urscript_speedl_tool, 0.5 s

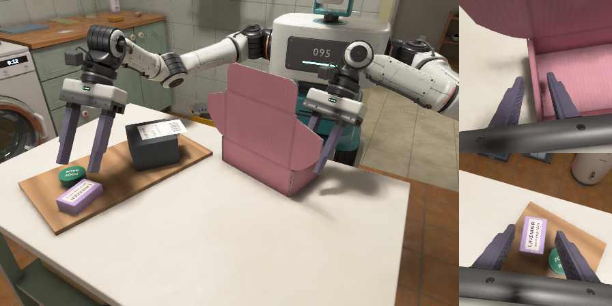R -307 370 539, -21 82 -53, -93 0 36, 70. L 192 410 605, -35 87 -36, -71 0 70, 40. Base. Camera 469, 1 53 85, 100 -2 0

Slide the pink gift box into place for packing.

speedl(in_tool([0.000, 0.000, 0.000, 0.00, 0.00, 0.00]), a=5) # right
rq_move(116) # right
speedl(in_tool([0.004, -0.006, 0.003, 0.01, 0.00, -0.02]), a=5) # left
rq_move(244) # left
set_base([0.000, 0.000, 0.000])
